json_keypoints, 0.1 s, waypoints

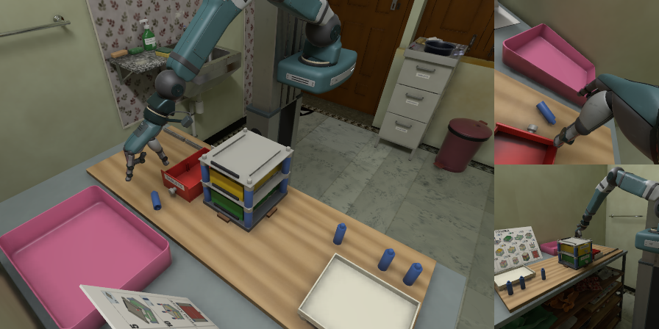R -77 -668 964, 0 0 -100, -23 -97 0, 65, tips 16 -9 124, 15 99 126, 6 44 75. Base. Camera 519 -990 1486, -48 62 -63, 78 62 2
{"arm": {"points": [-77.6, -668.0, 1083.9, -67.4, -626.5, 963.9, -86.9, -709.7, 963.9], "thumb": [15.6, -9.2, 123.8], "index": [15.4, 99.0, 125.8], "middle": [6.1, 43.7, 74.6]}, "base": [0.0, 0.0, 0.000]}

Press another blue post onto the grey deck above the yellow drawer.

{"arm": {"points": [-77.9, -668.5, 1082.0, -65.4, -632.9, 962.4, -83.9, -703.7, 961.7], "thumb": [15.6, 1.5, 124.3], "index": [15.4, 90.6, 125.1], "middle": [6.1, 43.7, 74.4]}, "base": [-0.1, 0.0, 0.000]}
